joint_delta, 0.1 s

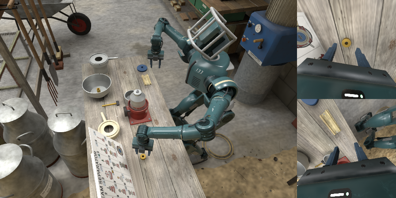R joints 115 68 -94 135 -69 96 -2, 300 -238 927, -1 1 -100, -94 34 1, 48. L joints 105 48 -122 80 -76 71 94, 533 333 783, 1 0 -100, -92 39 -1, 58. Torso joints 261. Base. Camera 654 885 1854, -18 -65 -74, -97 25 1

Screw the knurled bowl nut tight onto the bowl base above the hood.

L496499500499499497500500 B500500500
